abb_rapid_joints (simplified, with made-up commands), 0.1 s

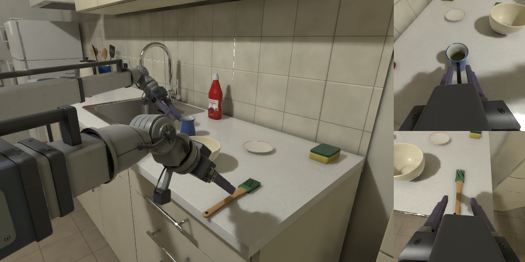R joints -14 8 37 -10 -45 14, 654 -47 71, 72 6 -70, 8 -100 0, 56. L joints 29 236 236 47 -95 -95, 878 431 74, 27 -68 -68, -93 -37 0, 31. Torso joints 657. Camera 289 -399 381, 61 72 -34, 76 -65 0
T_ROB_R: MoveAbsJ [-14.1,8.5,37.4,-9.7,-44.8,13.7], v10, fine, tool0;
T_ROB_R: g_MoveTo 56.0;
T_ROB_L: MoveAbsJ [29.0,235.8,236.0,47.1,-95.3,-95.1], v10, fine, tool0;
T_ROB_L: g_MoveTo 31.0;
Set_torso [657.3];

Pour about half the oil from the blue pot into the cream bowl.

T_ROB_L: MoveAbsJ [29.0,235.6,235.8,47.2,-95.4,-95.1], v10, fine, tool0;
T_ROB_L: g_MoveTo 0.0;
